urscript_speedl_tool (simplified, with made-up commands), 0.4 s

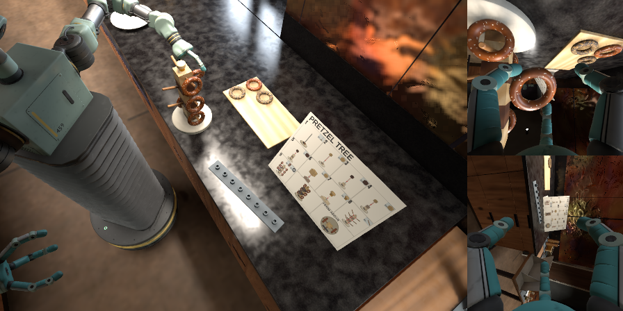R -480 721 113, 80 30 51, 50 -81 -30, 112, tips 0 -64 147, 56 32 147, -56 31 147. L -158 828 909, 57 61 -55, 38 41 83, 94, tips 0 61 147, 47 -23 147, -47 -22 147. Base. Camera 1888, 1 87 50, 100 -1 0

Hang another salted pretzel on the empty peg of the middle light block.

right: speedl(in_tool([0.001, 0.000, 0.000, 0.00, 0.00, 0.00]), a=5)
right: rq_move(54)
right: set_thumb([0.000, 0.000, 0.000])
right: set_index([0.000, 0.000, 0.000])
right: set_middle([0.000, 0.000, 0.000])
left: speedl(in_tool([0.097, -0.071, -0.100, 0.34, -0.11, -0.98]), a=5)
left: rq_move(113)
left: set_thumb([0.000, 0.000, 0.000])
left: set_index([0.000, 0.000, 0.000])
left: set_middle([0.000, 0.000, 0.000])
set_base([0.000, 0.000, 0.000])
